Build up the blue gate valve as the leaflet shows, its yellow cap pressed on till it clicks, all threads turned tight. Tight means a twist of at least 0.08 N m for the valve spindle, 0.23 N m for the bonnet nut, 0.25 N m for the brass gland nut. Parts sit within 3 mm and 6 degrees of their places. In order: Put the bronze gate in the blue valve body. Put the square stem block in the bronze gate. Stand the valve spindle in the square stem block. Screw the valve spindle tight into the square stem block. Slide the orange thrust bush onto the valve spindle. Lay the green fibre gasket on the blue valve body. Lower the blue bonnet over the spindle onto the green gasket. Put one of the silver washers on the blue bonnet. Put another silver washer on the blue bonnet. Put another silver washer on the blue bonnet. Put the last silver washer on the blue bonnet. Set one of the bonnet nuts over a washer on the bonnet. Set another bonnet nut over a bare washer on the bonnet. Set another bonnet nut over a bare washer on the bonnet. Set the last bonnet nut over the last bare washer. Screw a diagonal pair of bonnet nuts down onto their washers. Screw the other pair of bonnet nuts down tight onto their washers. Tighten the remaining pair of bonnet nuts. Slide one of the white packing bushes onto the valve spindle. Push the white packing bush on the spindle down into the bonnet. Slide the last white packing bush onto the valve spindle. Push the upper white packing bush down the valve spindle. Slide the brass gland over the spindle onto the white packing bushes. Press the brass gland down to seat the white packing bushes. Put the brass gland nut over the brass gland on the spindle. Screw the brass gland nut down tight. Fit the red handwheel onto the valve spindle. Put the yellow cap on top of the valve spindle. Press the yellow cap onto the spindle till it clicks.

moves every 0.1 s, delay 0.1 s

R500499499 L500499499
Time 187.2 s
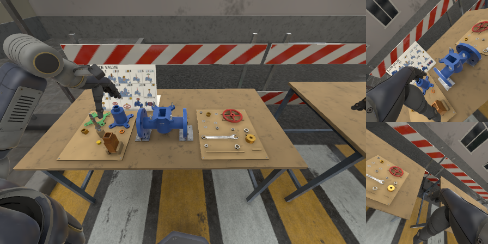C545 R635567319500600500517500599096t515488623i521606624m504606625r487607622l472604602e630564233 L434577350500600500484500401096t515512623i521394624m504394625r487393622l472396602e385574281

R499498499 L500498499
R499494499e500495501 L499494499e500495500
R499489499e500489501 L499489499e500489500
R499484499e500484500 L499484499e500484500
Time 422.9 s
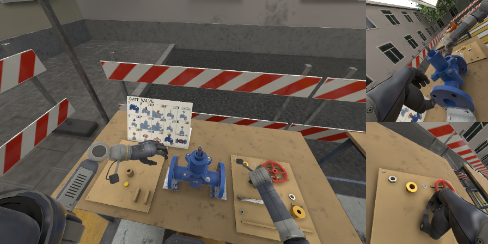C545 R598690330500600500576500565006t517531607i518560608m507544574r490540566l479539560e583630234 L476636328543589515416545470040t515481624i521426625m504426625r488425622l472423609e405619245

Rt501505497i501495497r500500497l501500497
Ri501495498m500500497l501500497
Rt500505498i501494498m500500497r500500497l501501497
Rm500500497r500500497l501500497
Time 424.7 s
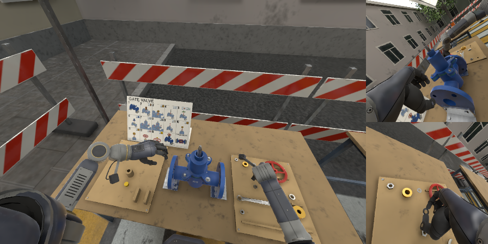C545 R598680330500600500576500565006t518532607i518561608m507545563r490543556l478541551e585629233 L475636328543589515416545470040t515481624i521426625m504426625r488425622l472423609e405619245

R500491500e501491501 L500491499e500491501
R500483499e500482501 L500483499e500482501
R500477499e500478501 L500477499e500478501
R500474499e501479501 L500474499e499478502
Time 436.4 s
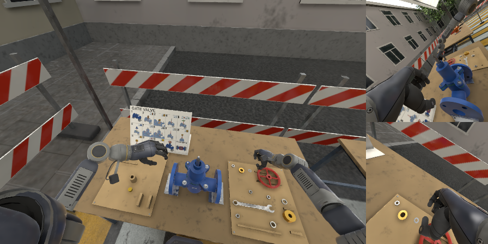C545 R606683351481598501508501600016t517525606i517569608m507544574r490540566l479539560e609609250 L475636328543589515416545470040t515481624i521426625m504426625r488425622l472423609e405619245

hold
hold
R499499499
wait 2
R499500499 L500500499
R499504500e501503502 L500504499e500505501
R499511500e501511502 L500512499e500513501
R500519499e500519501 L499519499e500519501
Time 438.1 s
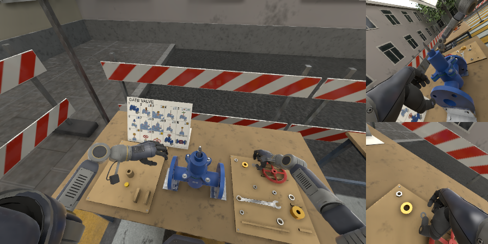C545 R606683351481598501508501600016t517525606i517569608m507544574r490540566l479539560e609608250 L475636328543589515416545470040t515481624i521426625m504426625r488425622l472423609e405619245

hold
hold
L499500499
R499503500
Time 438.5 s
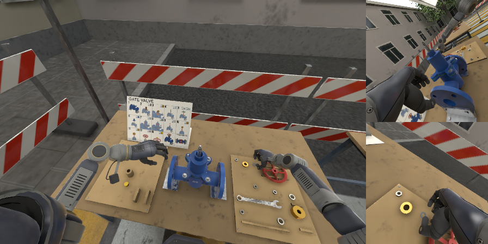C545 R606683351481598501508501600016t517525606i517569608m507544574r490540566l479539560e609608250 L476636328543589515416545470040t515481624i521426625m504426625r488425622l472423609e405619245

R500511499
R501516499501501499500
R500515499
R500510499
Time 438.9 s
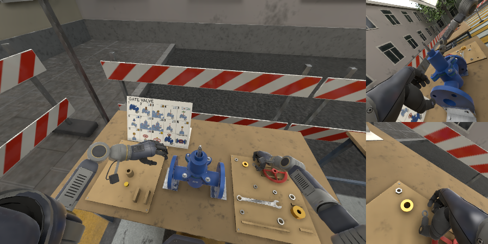C545 R606688351481598502509500600016t517525606i517569608m507544574r490540566l479539560e607610251 L475636328543589515416545470040t515481624i521426625m504426625r488425622l472423609e405619245

R500507499
R500504499
hold
hold
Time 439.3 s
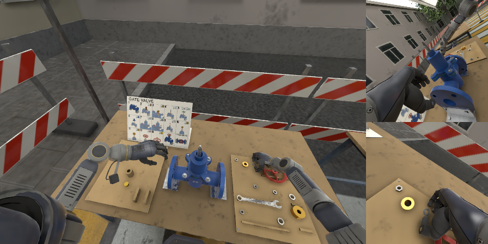C545 R606691351481598502509500600016t517525606i517569608m507544574r490540566l479539560e606611253 L475636328543589515416545470040t515481624i521426625m504426625r488425622l472423609e405619245

hold
Ri500501500
Rt499499501
hold
R499501499
hold
Rt500504501i500495501
Ri500495500
Ri501495500
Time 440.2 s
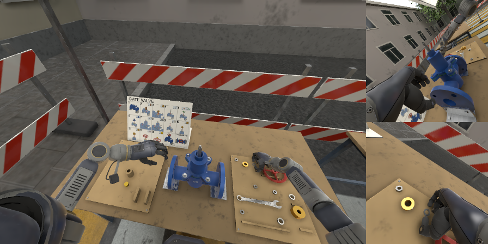C545 R606691351482598502509500600014t517526606i517567608m507544574r490540566l479539560e606611253 L475636328543589515416545470040t515481624i521426625m504426625r488425622l472423609e405619245

R500502499t501503500i501495500
Ri500495500
Rt500503500i500495500
Rt500503500i501495500
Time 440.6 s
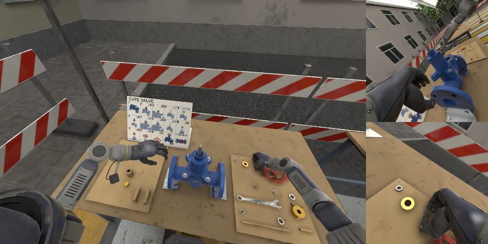C545 R606691351482598502509500600008t518529606i518561608m507544574r490540566l479539560e606611253 L475636328543589515416545470040t515481624i521426625m504426625r488425622l472423609e405619245

Rt500504500i501495500
Rt499501499i500499499
Rt500503498i500497497m500500498r500500498l500500498
Rt500505498i501495497m500500497r500500497l501500497
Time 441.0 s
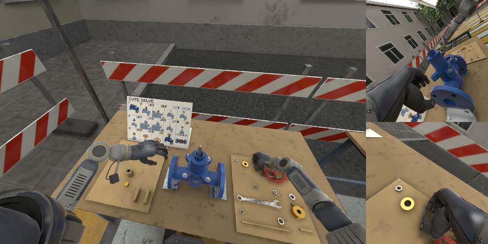C545 R606691351482598502509500600006t518530606i518559608m507544574r490540566l479539560e606611253 L475636328543589515416545470040t515481624i521426625m504426625r488425622l472423609e405619245

Rm500500497
Rm500500497r500500497l501501497
Rt500503498m500500497r500500497
R499501499
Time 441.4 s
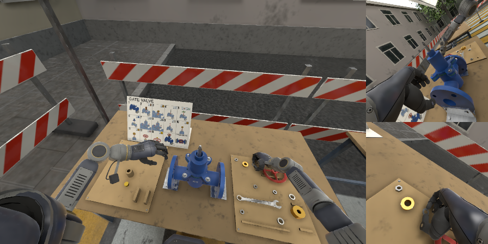C545 R606691351482598502509500600006t518531606i519560608m507544570r491540562l479540556e606611253 L475636328543589515416545470040t515481624i521426625m504426625r488425622l472423609e405619245

R499498499m500500497r500500497l500500498
R499495499
R500492499t499501499i500495498m500500497r499501497l500500498
R500488499t499499499i500496498m500500497r499501499l500501499
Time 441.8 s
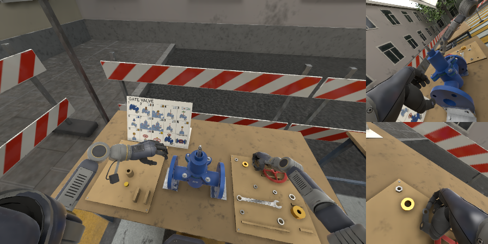C545 R606689351482598502509500600005t518532607i519560608m507544567r491540559l479540553e606611252 L475636328543589515416545470040t515481624i521426625m504426625r488425622l472423609e405619245

R499484499m500500499r499502500
R499483499t500500499i501497498m500500501r500501501l500500501
R500484499m500500502e508492498
R500487499
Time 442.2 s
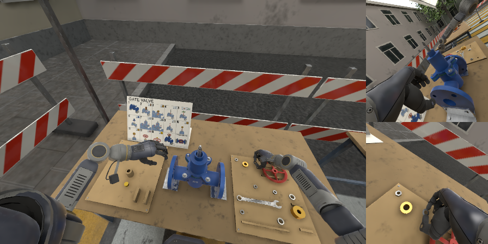C545 R606683351482598502509500600007t518530606i518559608m507544566r490541559l478541553e608609250 L475636328543589515416545470040t515481624i521426625m504426625r488425622l472423609e405619245

hold
hold
R500499499
R500499499m500500501r500500501l501500501
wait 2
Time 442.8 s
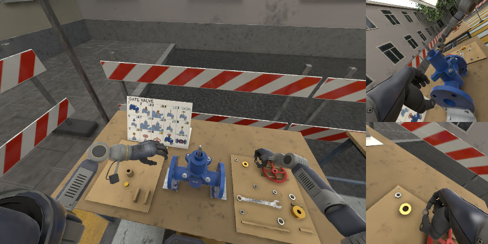C545 R606681351482598502509500600007t518530607i519559607m507544567r490541559l479540554e610607249 L475636328543589515416545470040t515481624i521426625m504426625r488425622l472423609e405619245

R491493499500496500500
R482485500500491500500
R473478500500486500500
R466473501500483501500
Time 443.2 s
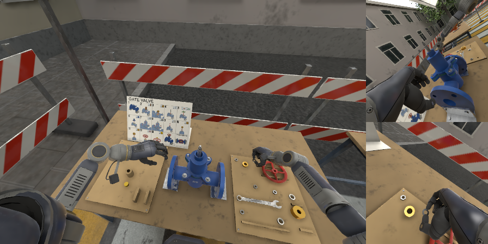C545 R601677351482598500500500600007t518530607i519559607m507544568r490541560l479540555e611607249 L475636328543589515416545470040t515481624i521426625m504426625r488425622l472423609e405619245

R462470501500482501500t500502499i500499500e506489509
R460468500500481500500e506486512
R459468500500480500500i500498499e503487515
R459468500500480500500e501487518
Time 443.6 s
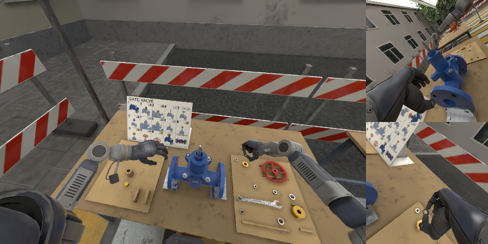C545 R584663351482598495471500596006t518531606i518560608m507544568r490541560l479540555e613602252 L475636328543589515416545470040t515481624i521426625m504426625r488425622l472423609e405619245

R459468500500480500500e499487521
R459467501500480501500e497486524
R459467501500480501500e495486526
R460468500500481500500e493486527
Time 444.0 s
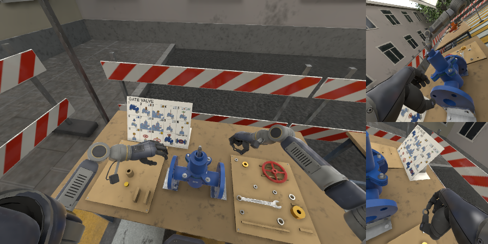C545 R566649351484598490443500582006t518531606i518560608m507544568r490541560l479540555e613596261 L475636328543589515416545470040t515481624i521426625m504426625r488425622l472423609e405619245

R460468500500481500500e490485529
R459469500500480501500e487484531
R457473499500478501500e482485533
R454478498500477500500e476487534
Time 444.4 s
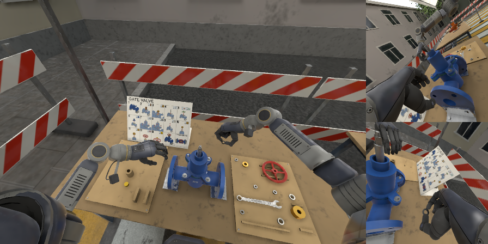C545 R548635352488598485421500561006t518531606i518560608m507544568r490541560l479540555e609589274 L475636328543589515416545470040t515481624i521426625m504426625r488425622l472423609e405619245

R451486496500475500500e470489534
R450494494500473500500
R451502492500473500500
R452510489500474500500
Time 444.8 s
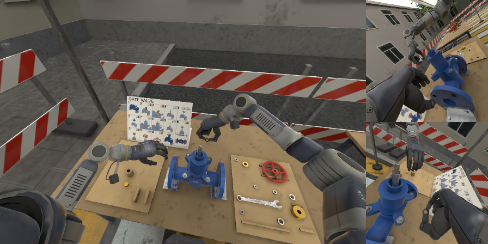C545 R526631350495598482403500525006t518531606i518560608m507544568r490541560l479540555e597584288 L475636328543589515416545470040t515481624i521426625m504426625r488425622l472423609e405619245

R458518485500477500500t499502498i500496498m500500499r500500499l500500499
R466524481500480500500i501496498m500500498r500501498e469506511
R478524482500486500500t500503498i501495498m500500497l500501498e480507505
R488519485500492501500i501496498r500501498e489508501
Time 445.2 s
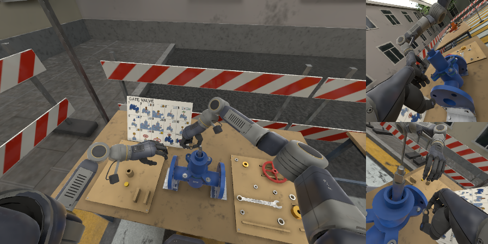C545 R509639343502598481400500491006t518531606i518560608m507544566r490542559l479540554e580586296 L476636328543589515416546470040t515481624i521426625m504426625r488425622l472423609e405619245

R495512490500496501500t500502499m500501498
R498506495t499500499i500497499m500501500
Ri500497498m500500502r500499501l500499501
Rr500499502
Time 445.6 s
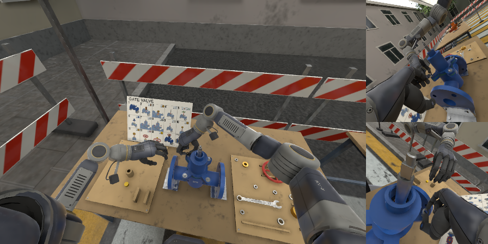C545 R506644340502598481401500486006t518531606i518560608m507545564r490542557l479541552e577589296 L475636328543589515416545470040t515481624i521426625m504426625r488425622l472423609e405619245

Rm500499502l500499502
hold
hold
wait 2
R502500498
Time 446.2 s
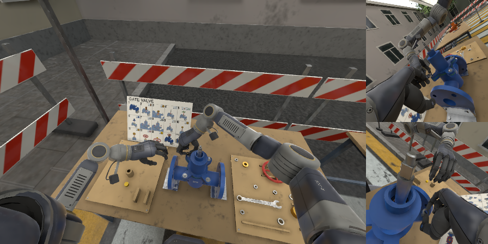C545 R506644340502598481401500486006t518530606i518560608m507544567r490541559l478540554e577589296 L476636328543589515416546470040t515481624i521426625m504426625r488425622l472423609e405619245

hold
R501499499
hold
hold
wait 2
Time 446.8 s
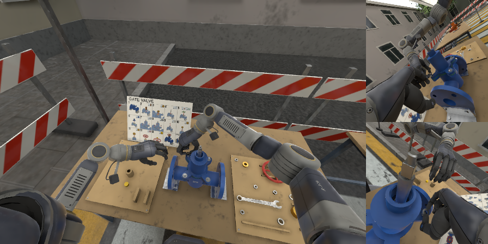C545 R507644340502598481401500486006t518530606i518560608m507544567r490541559l478540554e577589296 L476636328543589515416546470040t515481624i521426625m504426625r488425622l472423609e405619245

hold
R501501498
R501503498
R501503498
R501502499
R501502499
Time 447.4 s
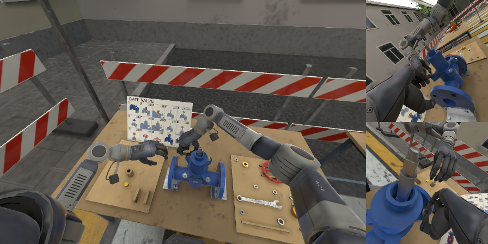C545 R507645340502598481401500486006t518530606i518560608m507544567r490541559l478540554e577589296 L476636328543589515416546470040t515481624i521426625m504426625r488425622l472423609e405619245

hold
R500501499
R500502499
hold
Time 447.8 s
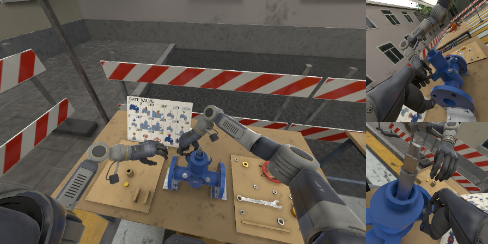C545 R507646340502598481401500486006t518530606i518560608m507544567r490541559l478540554e577590296 L476636328543589515416546470040t515481624i521426625m504426625r488425622l472423609e405619245

hold
R501499499
hold
hold
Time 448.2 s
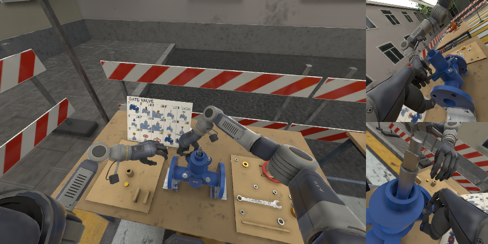C545 R507647340502598481401500486006t518530606i518560608m507544567r490541559l478540554e577590296 L476636328543589515416546470040t515481624i521426625m504426625r488425622l472423609e405619245

R501501499i500499500
R501502499t501500500i500499500
R500502498t500498500i500502500
R500501498t500496500i500503499
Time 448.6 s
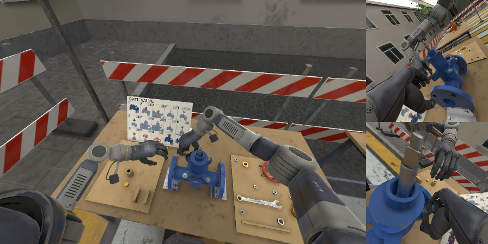C545 R507647340502598481401500486006t518530606i518560608m507544567r490541559l478540554e577590296 L476636328543589515416546470040t515481624i521426625m504426625r488425622l472423609e405619245

Rt499495500i499507499m500500501r500500501l500500501
R501499499t499498500i499506500m500500504r500500502l500499502
R501493499m500500505l501499504
R501487499m500500505r500500502
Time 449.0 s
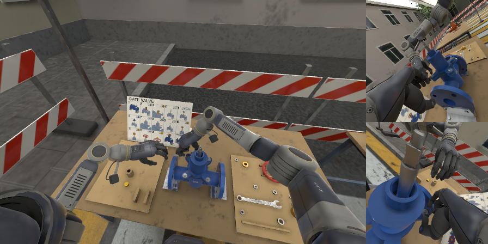C545 R507647340502598481401500486014t517526606i517567607m507543569r490541561l478539556e577590296 L476636328543589515416546470040t515481624i521426625m504426625r488425622l472423609e405619245

R501485499r500500502
R501487499m500500502l500500502
R500491499r499500502
R500495499
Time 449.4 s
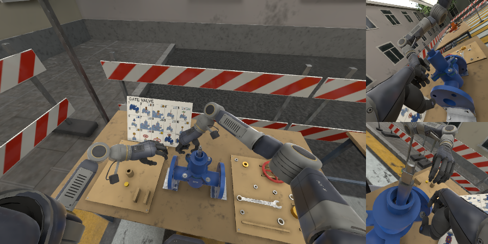C545 R507642340502598481401500486014t517526606i517567608m507543573r490541563l479539559e578588296 L476636328543589515416546470040t515481624i521426625m504426625r488425622l472423609e405619245

Rr500500502
hold
Rr500499501
Rr500499501
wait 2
R506492505500503500500
